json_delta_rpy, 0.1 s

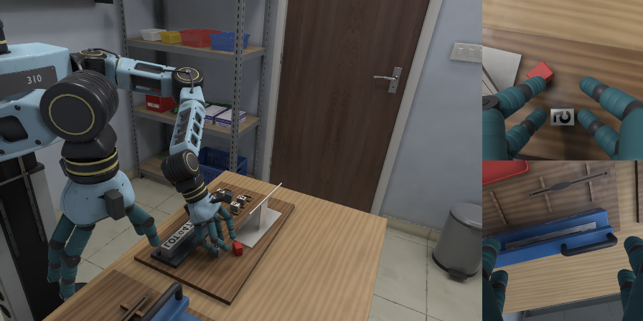R 590 -172 281, 0 0 -100, 21 98 0, 112, tips 19 -66 131, 19 66 131, -19 66 131, -19 -66 131. L 580 155 61, 49 10 -87, 19 -98 0, 30, tips 19 23 131, 19 -23 131, -19 -24 131, -19 24 131. Base. Camera 915 -396 623, -42 78 -46, 87 49 5

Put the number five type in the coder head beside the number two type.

{"left": {"position": {"x": -0.1, "y": 0.0, "z": -1.2}, "rotation": {"roll": -0.2, "pitch": -0.3, "yaw": 0.3}, "grip": 0.18, "thumb": {"thumb_x": 0.0, "thumb_y": 4.7, "thumb_z": -0.9}, "index": {"index_x": 0.0, "index_y": -2.4, "index_z": -0.9}, "middle": {"middle_x": 0.0, "middle_y": -2.4, "middle_z": -0.9}, "ring": {"ring_x": 0.0, "ring_y": 1.4, "ring_z": -0.9}}}
